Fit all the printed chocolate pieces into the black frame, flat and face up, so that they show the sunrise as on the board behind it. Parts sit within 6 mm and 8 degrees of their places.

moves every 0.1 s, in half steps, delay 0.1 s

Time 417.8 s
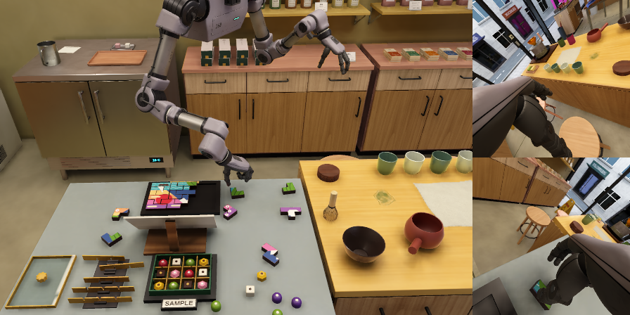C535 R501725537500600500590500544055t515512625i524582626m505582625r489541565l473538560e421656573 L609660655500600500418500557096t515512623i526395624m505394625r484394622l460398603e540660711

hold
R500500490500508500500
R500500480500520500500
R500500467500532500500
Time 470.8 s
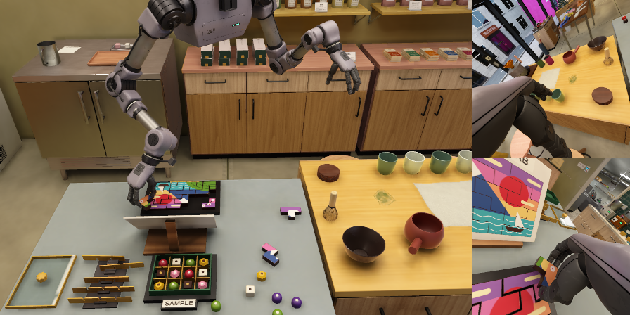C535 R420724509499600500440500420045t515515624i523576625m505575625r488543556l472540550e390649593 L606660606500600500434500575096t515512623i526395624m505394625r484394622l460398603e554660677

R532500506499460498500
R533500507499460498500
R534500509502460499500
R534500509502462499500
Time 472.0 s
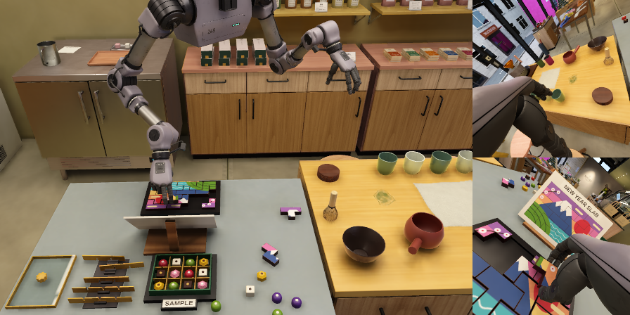C535 R440724514500600500519500402045t515515624i523576625m505575625r488543556l472540550e389648599 L606660606500600500434500575096t515512623i526395624m505394625r484394622l460398603e554660677

R533498507499460498500
R533500507500460500500
R533500507500460500500
R536500508502460499500
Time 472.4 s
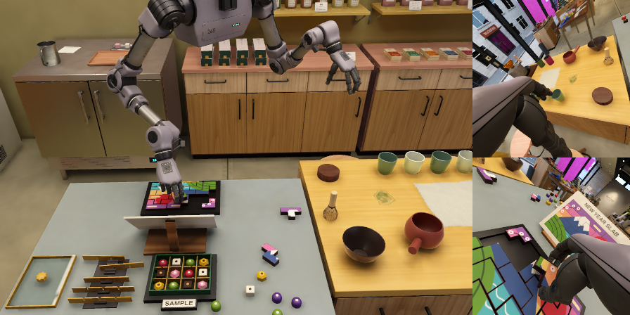C535 R447724516499600500546500411045t515515624i523576625m505575625r488543556l472540550e389648598 L606660606500600500434500575096t515512623i526395624m505394625r484394622l460398603e554660677

R533500507502460499500
R533498507500460500500
R533498507500462500500t501510499m500496500
R532500509500462500500
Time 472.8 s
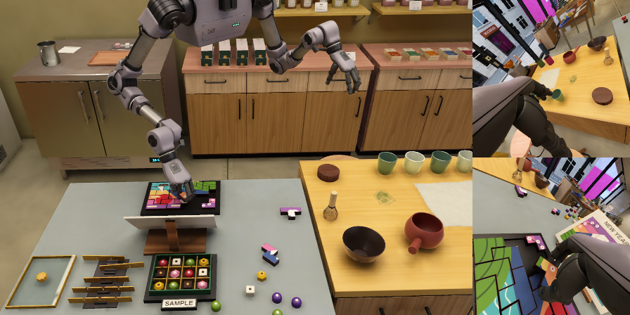C535 R454724517500600499569500427045t515515624i523576625m505575625r488543556l472540550e390649595 L606660606500600500434500575096t515512623i526395624m505394625r484394622l460398603e554660677

R533500507502460499500
R533500507502460499500
R533498507500460500500
R533500507500460500500
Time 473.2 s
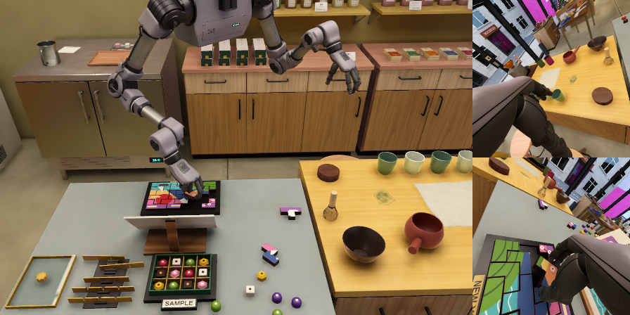C535 R461724519500600500586500449045t515515624i523576625m505576626r488543556l472540550e392651590 L606660606500600500434500575096t515512623i526395624m505394625r484394622l460398603e554660677

R533500507500460500500
R533500507500460500500
R533498507500460500500
R533500507502460499500
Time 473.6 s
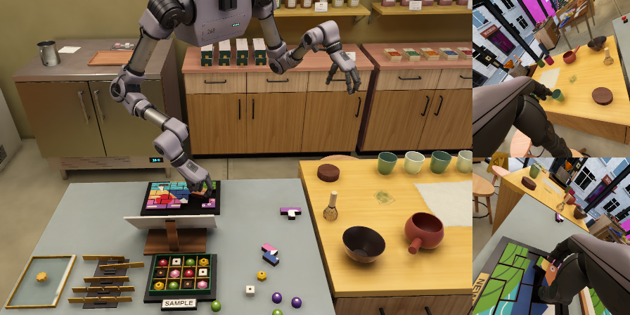C535 R468724521500600499597500475045t515515624i523576625m505576626r488543556l472540550e396654585 L606660606500600500434500575096t515512623i526395624m505394625r484394622l460398603e554660677

R532502506502462499500
R526506505501470502500
R516510505501480502500
R508510504
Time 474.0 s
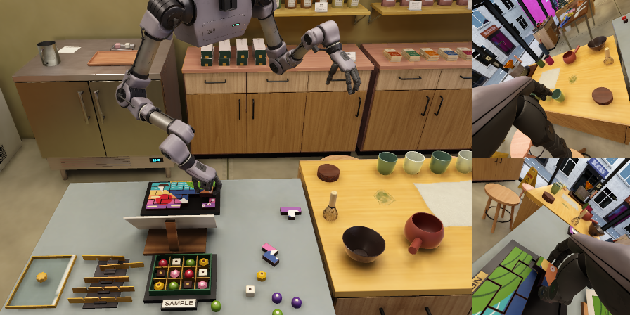C535 R474725522500600500600500499045t515515624i523576625m505576626r488543556l472540550e402657581 L606660606500600500434500575096t515512623i526395624m505394625r484394622l460398603e554660677

hold
R499500498500500500500
R499500498
hold
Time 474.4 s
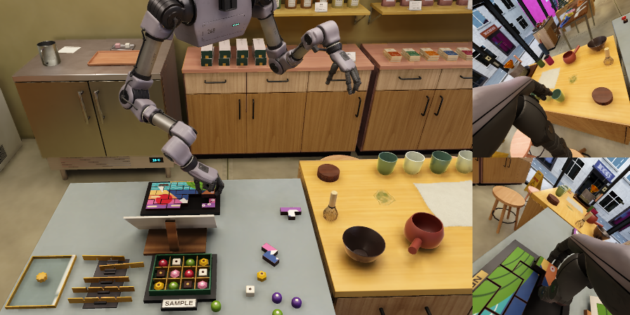C535 R474725522500600500600500502045t515515624i523576625m505576626r488543556l472540550e403657581 L606660606500600500434500575096t515512623i526395624m505394625r484394622l460398603e554660677

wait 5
R501500502
R501500502499498498500
R502502503497496500500
R500504503
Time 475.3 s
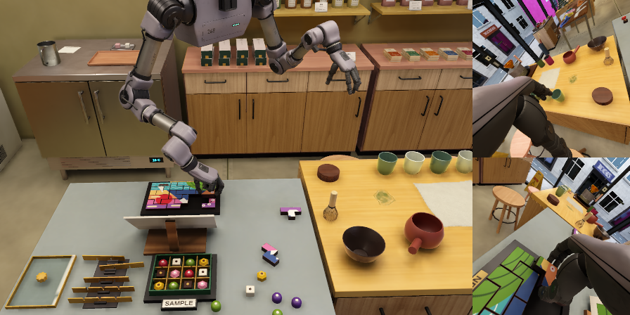C535 R474726522500600499600500503045t515515624i523576625m505576626r488543556l472540550e403657582 L606660606500600500434500575096t515512623i526395624m505394625r484394622l460398603e554660677

R500504500
R499506498
R499506498
R501510502
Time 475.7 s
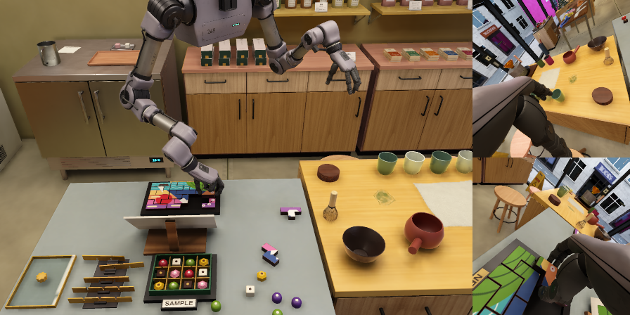C535 R474727522500600499600500503045t515515624i523576625m505576626r488543556l472540550e404658582 L606660606500600500434500575096t515512623i526395624m505394625r484394622l460398603e554660677

R501512502
R503512500t502510499m500495499
R503510500
R501508502
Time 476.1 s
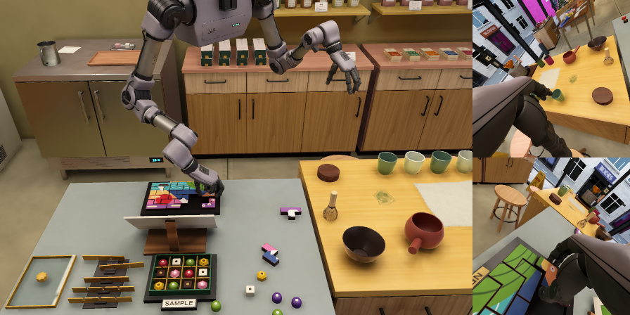C535 R475729523500600499600500503045t515515624i523576625m505575626r488543556l472540550e405658582 L606660606500600500434500575096t515512623i526395624m505394625r484394622l460398603e554660677

hold
hold
hold
R500502500t500505500i500498500m500498500
Rt499500500i500499500m500499500
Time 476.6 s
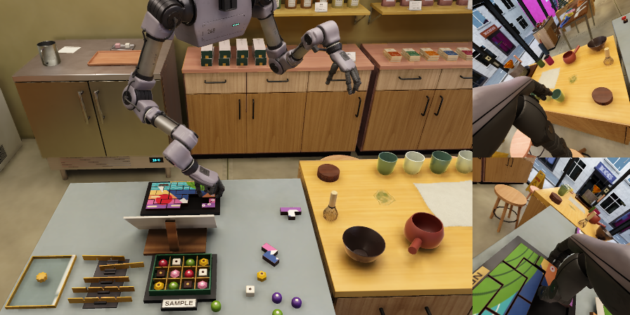C535 R475730523500600499600500503045t516515624i523576625m505575626r488543556l472540550e406658583 L606660606500600500434500575096t515512623i526395624m505394625r484394622l460398603e554660677

Rt500499500i500501500m500501500
hold
Rt501500500i500501500m500501500
Rt500499500i500501500m500502500
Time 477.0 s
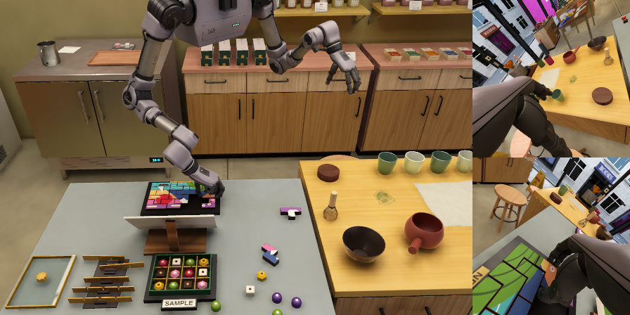C535 R475730523500600499600500503048t515513625i523577625m505577626r488543556l472540550e406659583 L606660606500600500434500575096t515512623i526395624m505394625r484394622l460398603e554660677

Rt500497500i500503500m500503500
hold
Rt500499500i500503500m500503500r500499504l500498504
Rt500501500m500502499r500499505l500499504
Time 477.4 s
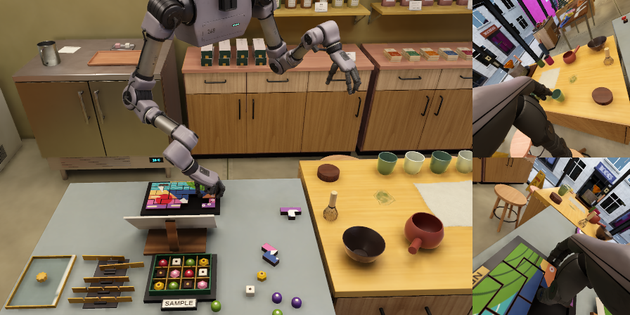C535 R475730523500600499600500503054t515511625i523580625m505580626r488542556l472540551e406659583 L606660606500600500434500575096t515512623i526395624m505394625r484394622l460398603e554660677

Rt500501500i500502500m500502499r500499505l500499504
R500490500502500499500r500499505l500499505
R502480499503498500500r500499505
R511474494503486500500l500499503
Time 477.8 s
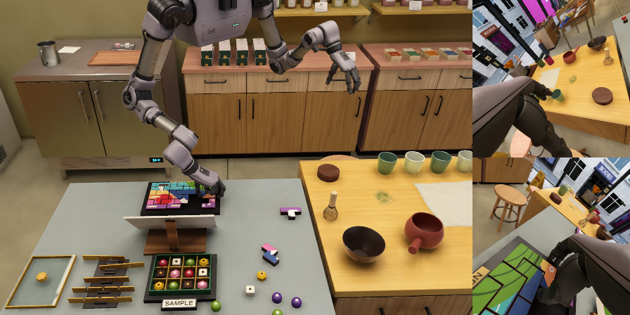C535 R475729523500600499600500503055t516512625i524582625m505582625r489541563l473538557e405658582 L606660606500600500434500575096t515512623i526395624m505394625r484394622l460398603e554660677

R525476493500472500500
R542484488500452500500r500500501
R553494487500438500500l500500501
R563498484502430499500
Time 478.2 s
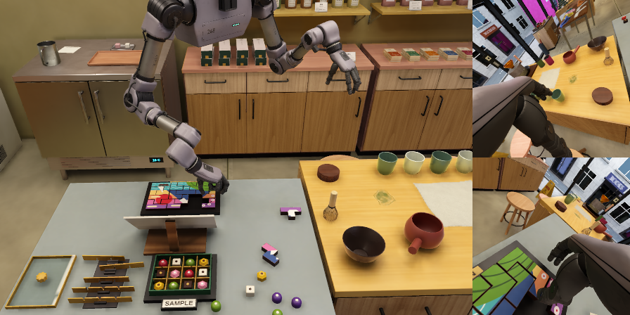C535 R480725521500600500596500528055t516512625i524582625m505582625r489540566l473538559e415661574 L606660606500600501434500575096t515512623i526395624m505394625r484394622l460398603e554660677

R563500484500430500500
R561500484500430500500
R557498486501432502500
R546498488501446502500
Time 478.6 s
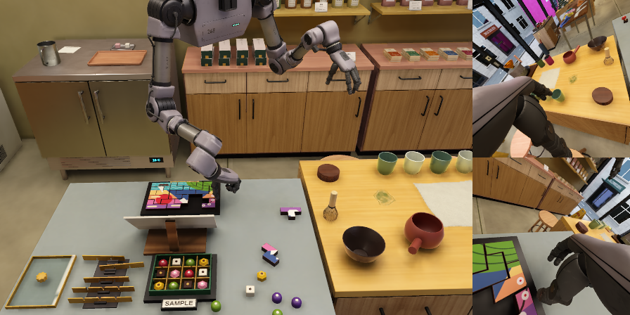C535 R493725518501600500571500570055t516512625i524582625m505582625r489540566l473538560e440663564 L606660606500600501434500575096t515512623i526395624m505394625r484394622l460398603e554660677

R532498493500464500500
R513500497500482500500
hold
hold
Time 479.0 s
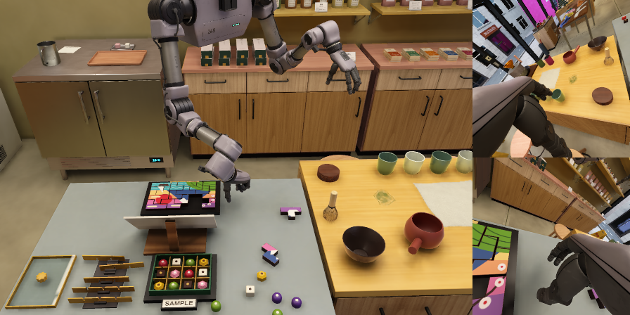C535 R499725517501600500553499585055t516512625i524582625m505582625r489540566l473538560e449662561 L606660606500600500434500575096t515512623i526395624m505394625r484394622l460398603e554660677

hold
B504499505
B515496519
B530492537
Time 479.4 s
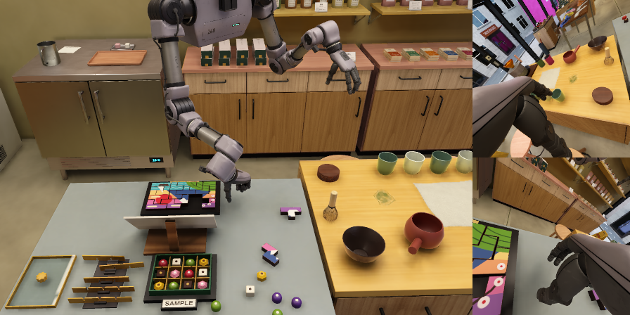C535 R501725516500600501552499586055t516512625i524582625m505582625r489540566l473538560e451662559 L607660607500600501433500574096t515512623i526395624m505394625r484394622l460398603e554660677

B543489553
B550488561
B550488561
B542490551
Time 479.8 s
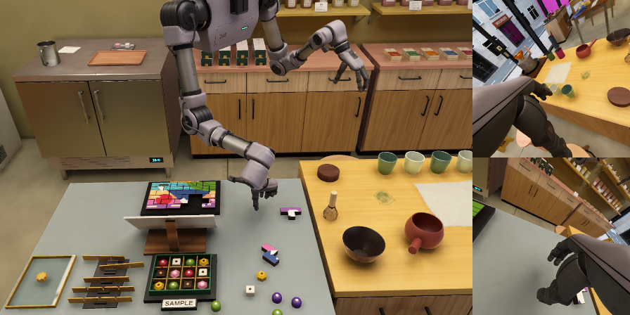C535 R530725504500600500537500593055t516512625i524582625m505582625r489540566l473538560e473662538 L620659611500600500422500562096t515512623i526395624m505394625r484394622l460398603e555660672

B529493536
B513497517
hold
R495502504
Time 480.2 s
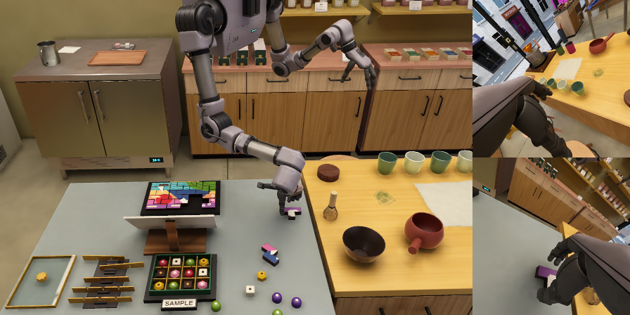C535 R542725500500600500531499595055t516512625i524582625m505582625r489540566l473538560e483662531 L625659613500600500418500557096t515512623i526395624m505394625r484394622l460398603e556660670

hold
hold
hold
hold
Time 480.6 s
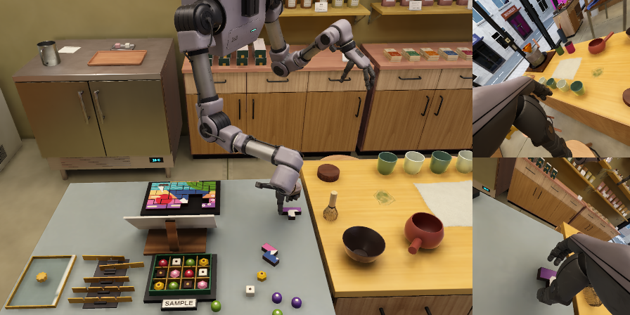C535 R541725501500600500531499595055t516512625i524582625m505582625r489540566l473538560e482662532 L624660614500600500418500557096t515512623i526395624m505394625r484394622l460398603e556660670

R507500500500490500500
R517500499498480501500
R532500499498468501500
R536500501500460500500
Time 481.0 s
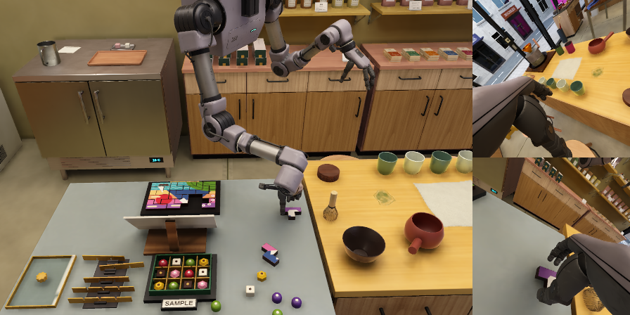C535 R545725501500600500519500598055t516512625i524582625m505582625r489540566l473538560e489660531 L624660614500600500418500557096t515512623i526395624m505394625r484394622l460398603e556660670

R532508499500464500500
R522514499500476500500
R510512500500488500500
hold
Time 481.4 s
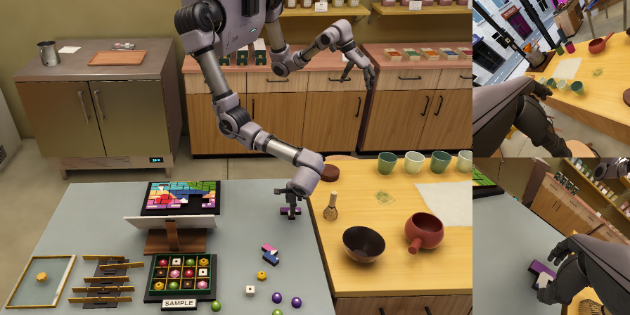C535 R549727501500600500500500600055t516512625i524582625m505582625r489540566l473538560e500656530 L624660614500600500418500557096t515512623i526395624m505394625r484394622l460398603e556660670

hold
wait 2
R498508501
R498514501498500501500
R498520501
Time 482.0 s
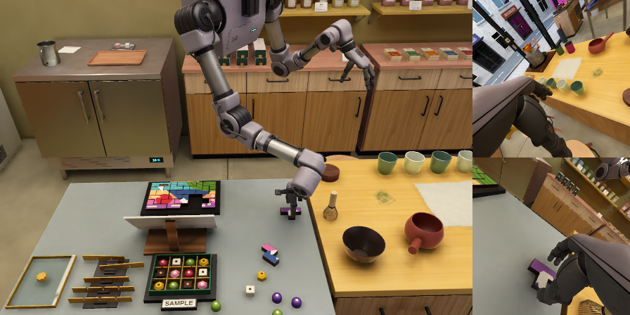C535 R549728501500600500500500600055t516512625i524582625m505582625r489540566l473538560e500656530 L624660614500600500418500557096t515512623i526395624m505394625r484394622l460398603e556660670

R500520500
R500518500
R500514500
hold
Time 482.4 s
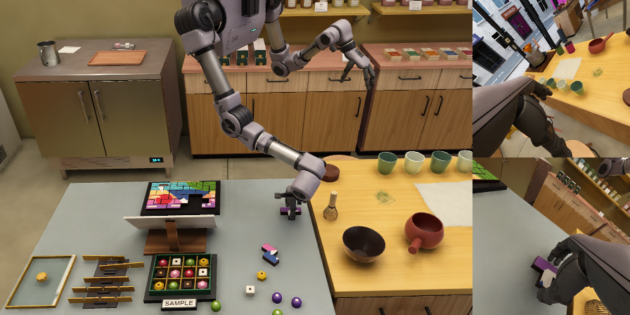C535 R549732501500600500500500600055t516512625i524582625m505582625r489540566l473538560e502655529 L624660614500600500418500557096t515512623i526395624m505394625r484394622l460398603e556660670

hold
hold
Rt499503500i500497500m500497500
Rt499505500i500495500m500495500
Rt500505500
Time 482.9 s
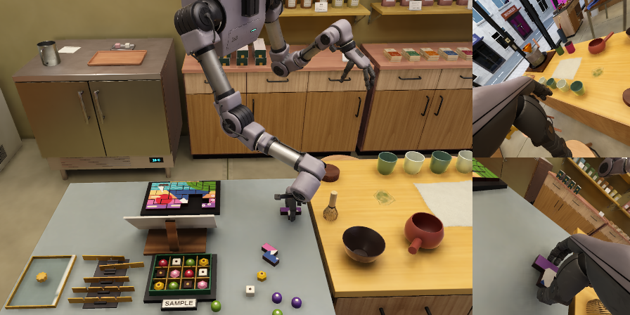C535 R549732501500600499500501600052t515513625i524580625m505580625r489540566l473538560e502655529 L624660614500600500418500557096t515512623i526395624m505394625r484394622l460398603e556660670

Rt500504500i500495500m500495500
Rt500500499i500499500m500499500
Rt500505500i500498500m500499500r500500499l500500499
Rt501510498i500497499m500497499r500500497l500500497
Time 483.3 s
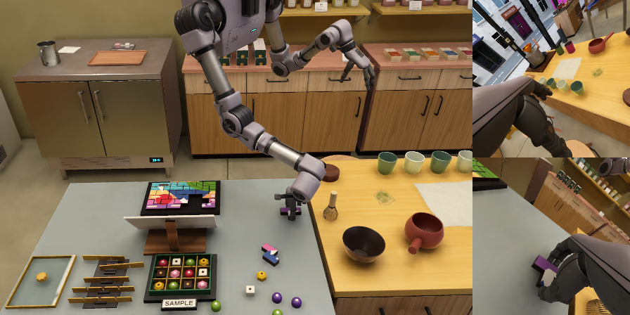C535 R549732501500600499500501600048t515515624i523577625m505577625r489540566l473538560e502655529 L624660614500600500418500557096t515512623i526395624m505394625r484394622l460398603e556660670

Rt501510499
R500498500t501510499i500495500m500495499r500500497l500500497
R500490500i500494500r500500497
R500480500l500500498
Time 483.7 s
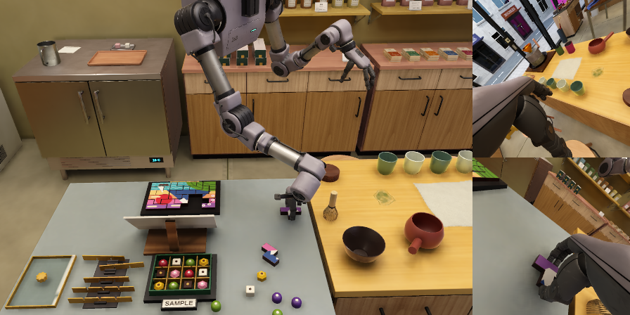C535 R549732501500600499500501600045t515517624i523577625m505577625r489540562l473538556e501656529 L624660614500600500418500557096t515512623i526395624m505394625r484394622l460398603e556660670

R500470500r500500497l500500498
R500468500
R500474500r500501497l500501498
R500484500502508499500
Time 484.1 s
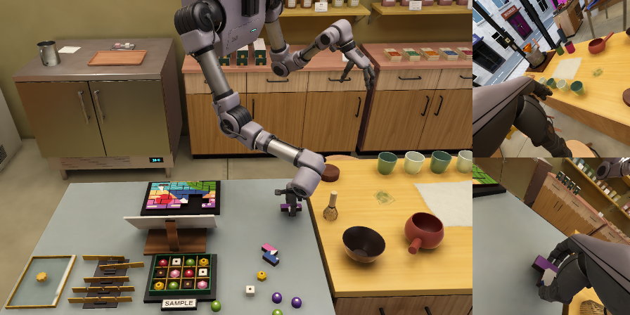C535 R549726501500600499500501600045t515517624i523577626m505577625r489540559l473538554e499657531 L624660614500600500418500557096t515512623i526395624m505394625r484394622l460398603e556660670

R500494500503520500500
R499500498501544502500r500501498l500501498
R500500500500570500500
R498500501499588498500
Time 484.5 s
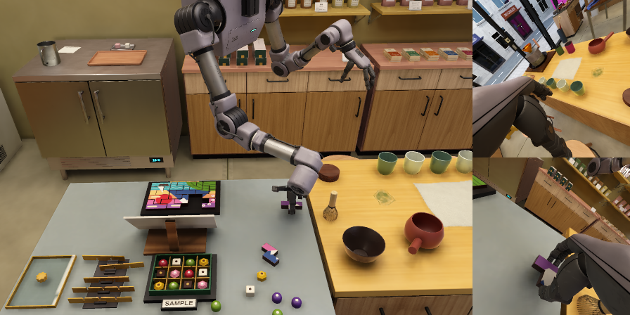C535 R550725500499600500521500598045t515517624i523577626m505577625r488542556l472539552e491660531 L624659614500600500418500557096t515512623i526395624m505394625r484394622l460398603e556660670

R498500501500592500500
R500500500502592499500
R500500500500594497500
R498502501499596498500
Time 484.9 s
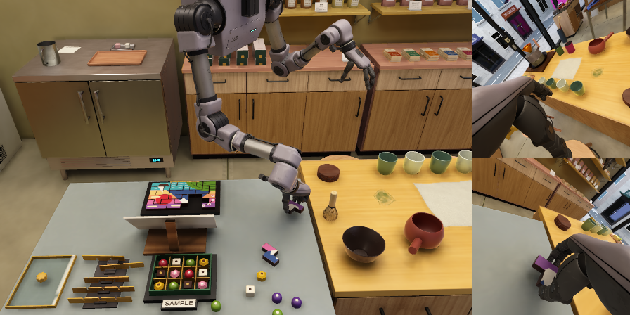C535 R549725500499600500575500566045t515517624i523577626m505577625r488542556l472539551e475664538 L624660614500600500418500557096t515512623i526395624m505394625r484394622l460398603e556660670

R500502503499596498500
R503500500499596498500
R502500499499594498500
R500498500499588498500
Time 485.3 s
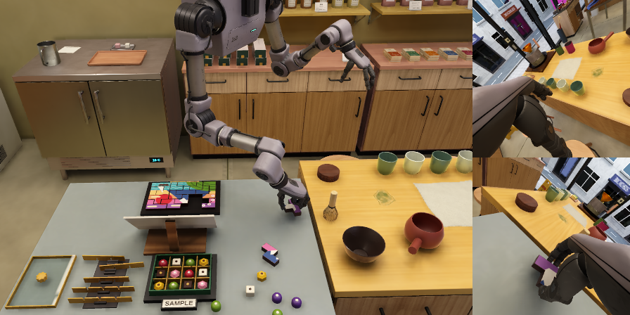C535 R549725501500600501600500505045t515517624i523577626m505577625r488542556l472539551e468666553 L624660614500600500418500557096t515512623i526395624m505394625r484394622l460398603e556660670

R501500502497578500500
R490496503497564500500
R468492504498552501500
R438492507498542501500
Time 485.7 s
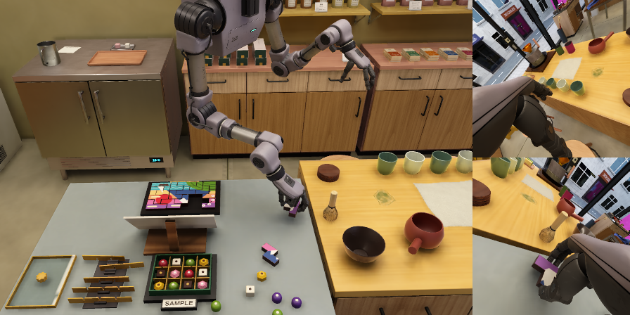C535 R548724501501600500589500455045t515517624i523577626m505577625r488542556l472539551e468666567 L624659614500600500418500557096t515512623i526395624m505394625r484394622l460398603e556660670

R410496511498536501500
R393500514500536500500
R388502515500536500500
R390502514498536501500
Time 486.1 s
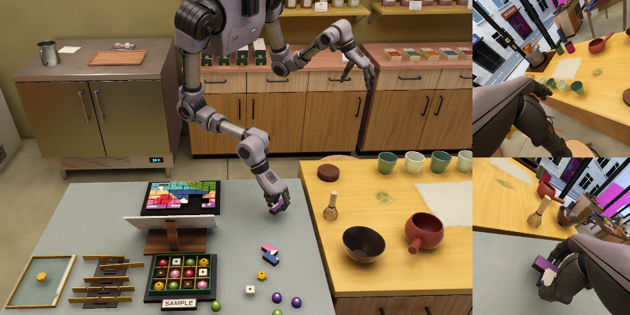C535 R529724503500600500574500433045t515517624i523577626m505577625r488542556l472539551e452662576 L624660614500600500418500557096t515512623i526395624m505394625r484394622l460398603e556660670

R391500513498536501500
R390500514500538500500
R387500513500538500500
R390500514500536500500
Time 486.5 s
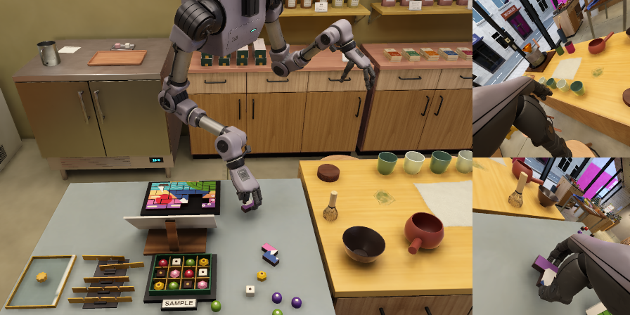C535 R506723506500600500554500416045t515517624i523577626m505577625r488542556l472539551e434655581 L624660614500600500418500557096t515512623i526395624m505394625r484394622l460398603e556660670

R391502515500536500500
R390502514500538500500
R390500514500538500500
R390500514498538501500
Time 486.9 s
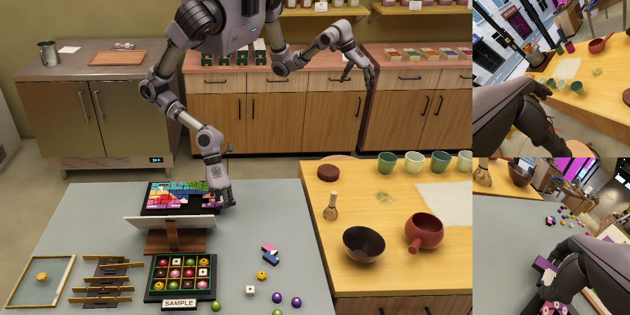C535 R483724509501600500530500405045t515517624i523577626m505577625r488542556l472539551e417644582 L624660614500600500418500557096t515512623i526395624m505394625r484394622l460398603e556660670

R390500514500538500500
R404504513500532500500
R430510508501524502500
R459512506501514502500
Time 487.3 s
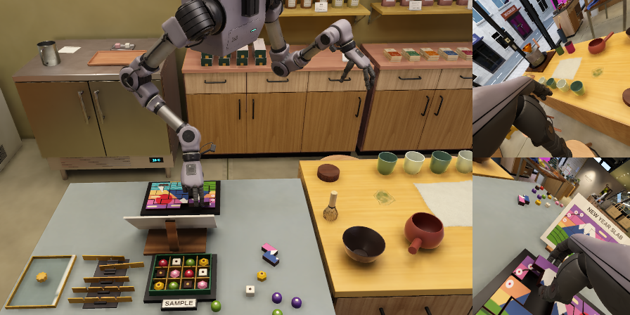C535 R462724511500600500507500400045t515517624i523577626m505577625r488542556l472539551e406634580 L624660614500600500418500557096t515512623i526395624m505394625r484394622l460398603e556660670

R484508502500508500500
R494502499498502501500
hold
hold
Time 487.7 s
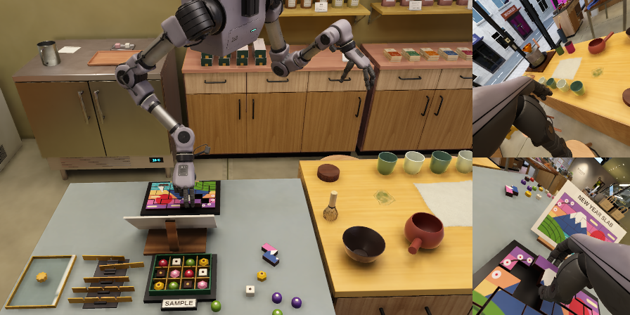C535 R459725511500600500502500400045t515517624i523577626m505577625r488542556l472539551e405633579 L624660614500600500418500557096t515512623i526395624m505394625r484394622l460398603e556660670

hold
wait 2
R501502502
R501502502500500497500
R502504503
